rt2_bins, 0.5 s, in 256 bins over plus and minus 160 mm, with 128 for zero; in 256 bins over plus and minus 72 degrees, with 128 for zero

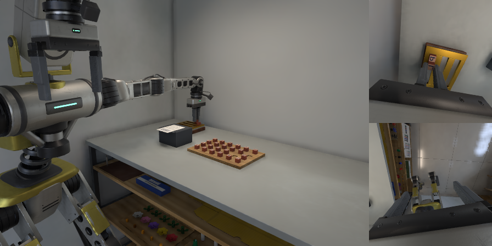R 313 -135 336, 0 0 -100, 0 -100 0, 110. L 164 791 60, -1 -1 -100, -27 -96 1, 15. Base. Camera 724 -477 396, -43 87 -25, 89 45 0

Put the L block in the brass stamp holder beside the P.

0 128 128 128 128 128 128 0 130 128 121 128 128 128 255 128 128 128
